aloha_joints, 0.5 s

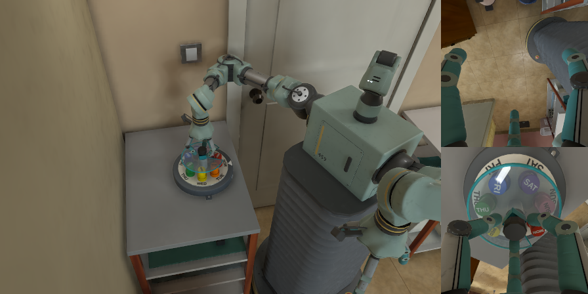R joints 55 80 -51 125 128 -119 -84, 347 -410 953, 0 0 -100, -97 23 0, 44, tips 0 -30 147, 26 15 146, -26 15 147. L joints -14 130 42 115 -82 111 -81, 337 301 1220, 0 0 -100, 0 -100 0, 142, tips 0 82 147, 71 -41 147, -71 -41 147. Torso joints 370. Base. Camera 799 439 1930, -38 -60 -71, -85 53 0
[-0.249, 2.268, 0.729, 2.006, -1.431, 1.937, -1.407, 1.00, 0.000, 0.082, 0.147, 0.071, -0.041, 0.147, -0.071, -0.041, 0.147, 0.955, 1.405, -0.893, 2.177, 2.228, -2.069, -1.474, 0.31, 0.000, -0.030, 0.147, 0.026, 0.015, 0.146, -0.026, 0.015, 0.147, 0.370, 0.000, 0.000, 0.000]

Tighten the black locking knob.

[-0.248, 2.268, 0.729, 2.006, -1.431, 1.937, -1.407, 1.00, 0.000, 0.082, 0.147, 0.071, -0.041, 0.147, -0.071, -0.041, 0.147, 0.840, 1.386, -0.760, 2.175, 2.249, -2.121, -2.685, 0.23, 0.000, -0.022, 0.147, 0.019, 0.011, 0.146, -0.019, 0.011, 0.147, 0.370, 0.000, 0.000, 0.000]
